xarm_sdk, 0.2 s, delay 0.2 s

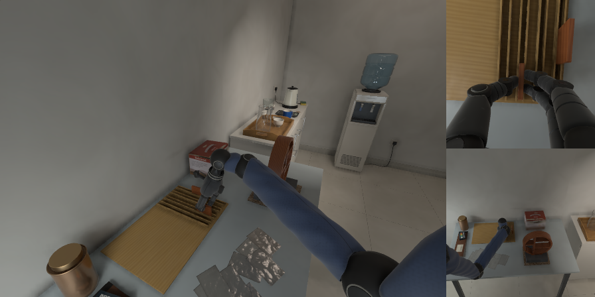R 665 -782 59, 29 -12 -95, -36 -93 1, 4, tips 0 -13 176, 15 13 178, -15 14 178. Base. Camera 509 -146 657, 11 -89 -45, -99 -12 0
arm.set_servo_cartesian([665.1, -782.4, 58.6, 179.5, -18.0, -20.7])
arm.set_gripper_position(25)
arm.move_thumb(0.0, -13.3, 175.9)
arm.move_index(15.2, 13.5, 177.6)
arm.move_middle(-15.2, 13.9, 177.5)
base.move(0.0, 0.0, 0.0)

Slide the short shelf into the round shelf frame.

arm.set_servo_cartesian([665.0, -783.0, 66.3, 179.5, -18.0, -20.7])
arm.set_gripper_position(0)
arm.move_thumb(0.0, 2.0, 169.0)
arm.move_index(15.2, 1.8, 172.5)
arm.move_middle(-15.2, 2.1, 172.6)
